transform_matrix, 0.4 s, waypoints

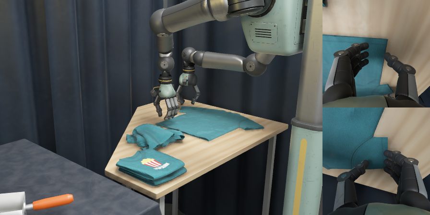R 619 -228 801, 0 1 -100, 88 48 0, 35, tips 0 -27 145, 23 26 147, 0 26 147, -23 26 147. L 563 16 798, -1 1 -100, 100 -3 -1, 36, tips 0 28 145, 23 -26 146, 0 -26 146, -23 -26 146. Base. Camera -560 1345 1353, 63 -73 -29, -76 -66 1
right matrix: -0.478 0.878 -0.001 0.619 0.878 0.478 0.009 -0.228 0.009 0.003 -1.000 0.801; gripper: 0.035; thumb: 0.000 -0.027 0.145; index: 0.023 0.026 0.147; middle: 0.000 0.026 0.147; ring: -0.023 0.026 0.147
left matrix: 0.034 0.999 -0.007 0.563 0.999 -0.034 0.012 0.016 0.012 -0.008 -1.000 0.798; gripper: 0.036; thumb: 0.000 0.028 0.145; index: 0.023 -0.026 0.146; middle: 0.000 -0.026 0.146; ring: -0.023 -0.026 0.146
base: 0.000 0.000 0.000

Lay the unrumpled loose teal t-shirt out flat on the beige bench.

right matrix: -0.492 0.871 0.005 0.620 0.871 0.492 0.004 -0.229 0.001 0.006 -1.000 0.767; gripper: 0.036; thumb: 0.000 -0.028 0.145
left matrix: 0.033 0.999 -0.002 0.564 0.999 -0.033 0.010 0.016 0.010 -0.002 -1.000 0.767; thumb: 0.000 0.027 0.145
